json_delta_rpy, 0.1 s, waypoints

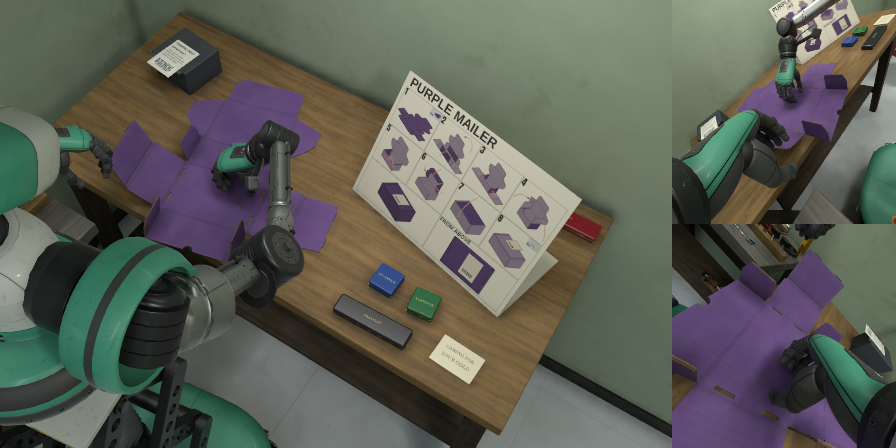R 514 -26 817, 0 1 -100, -10 100 1, 42, tips 15 18 124, 21 76 125, 4 75 125, -13 76 122, -28 78 110. L 349 197 940, -7 -21 -98, -80 60 -7, 36, tips 15 -22 124, 21 -72 125, 4 -72 125, -12 -73 122, -27 -75 109. Base. Camera -241 -602 2103, 50 22 -84, 41 -91 0

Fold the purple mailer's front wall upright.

{"right": {"position": {"x": -1.6, "y": -2.9, "z": -8.3}, "rotation": {"roll": -0.7, "pitch": 0.2, "yaw": 0.0}, "grip": 0.47, "thumb": {"thumb_x": -1.0, "thumb_y": -2.0, "thumb_z": 1.0}, "index": {"index_x": 1.0, "index_y": 1.0, "index_z": 0.0}, "middle": {"middle_x": 0.1, "middle_y": 0.8, "middle_z": 0.0}, "ring": {"ring_x": 0.0, "ring_y": -0.9, "ring_z": 0.0}, "little": {"little_x": 0.0, "little_y": 0.2, "little_z": 0.0}}, "left": {"position": {"x": -3.3, "y": -43.5, "z": -17.3}, "rotation": {"roll": 3.2, "pitch": -3.4, "yaw": 12.2}, "grip": 0.39, "thumb": {"thumb_x": 0.1, "thumb_y": 1.2, "thumb_z": 0.0}, "index": {"index_x": 0.0, "index_y": -1.0, "index_z": 0.0}, "middle": {"middle_x": 0.0, "middle_y": -1.0, "middle_z": 0.0}, "ring": {"ring_x": 0.0, "ring_y": -1.0, "ring_z": 0.0}, "little": {"little_x": 0.0, "little_y": -1.1, "little_z": 0.0}}, "base": {"forward": 0.2, "left": 0.6, "turn_left": 0.0}}
